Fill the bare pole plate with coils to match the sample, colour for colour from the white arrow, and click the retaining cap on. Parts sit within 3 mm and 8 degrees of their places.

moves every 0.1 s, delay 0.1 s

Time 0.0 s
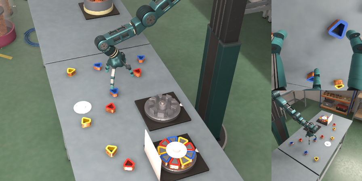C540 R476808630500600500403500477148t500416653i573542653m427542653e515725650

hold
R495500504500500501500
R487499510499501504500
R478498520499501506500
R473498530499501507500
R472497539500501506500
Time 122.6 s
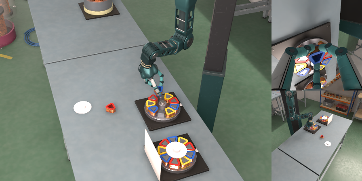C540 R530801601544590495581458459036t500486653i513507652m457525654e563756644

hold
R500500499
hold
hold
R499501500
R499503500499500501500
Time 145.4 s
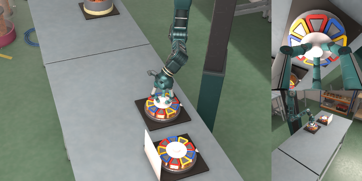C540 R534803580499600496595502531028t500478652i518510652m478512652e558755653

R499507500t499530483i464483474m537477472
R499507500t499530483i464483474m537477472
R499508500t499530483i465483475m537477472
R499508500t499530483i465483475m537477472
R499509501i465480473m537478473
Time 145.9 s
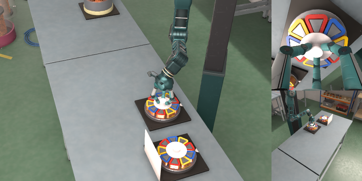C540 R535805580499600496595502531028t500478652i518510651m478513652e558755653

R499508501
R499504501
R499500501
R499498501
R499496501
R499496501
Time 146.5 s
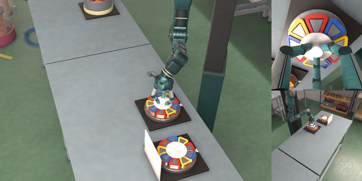C540 R535804580499600496595502531028t500478652i518510651m478513652e558755653

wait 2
R499498501t500516493i480489489m521488489
R499499501t500499500i499500500m501500500
R499500501i501500500m499500500
Rt500499500i501501500m499500500
R499500500t500499500i501501500m499500500
R500498500t500498500i502501500m499501500
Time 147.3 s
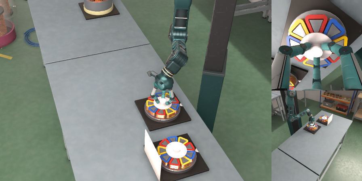C540 R534804580499600496595502531033t500476652i519511652m476514653e558755653

R500496500t500491500i510506500m494504499
R500493500t500486500i514508500m488507499
R500489500t500483500i517510500m485508499
R500484500t500487500m490506500
R500474499i507504500
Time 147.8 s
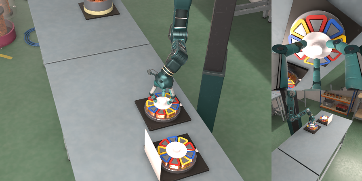C540 R534801580499600496595502531061t500461652i533519652m465520652e558755653

R500465499
R500461500
R500464500
R500477500
hold
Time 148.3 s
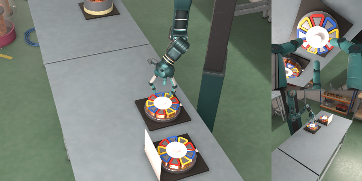C540 R534784580499600495595502531075t500454652i539523652m460523652e558756647

hold
hold
R500500500
hold
hold
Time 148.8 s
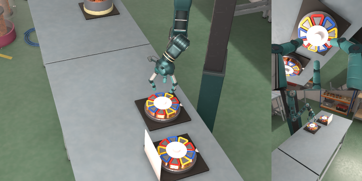C540 R534782580499600496595502531075t500454652i539523652m460523652e558756646

hold
hold
hold
hold
hold
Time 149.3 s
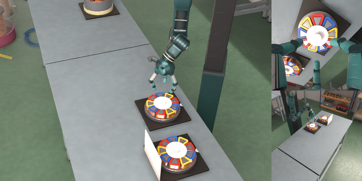C540 R534782580499600496595502531075t500454652i539523652m460523652e558756646

done
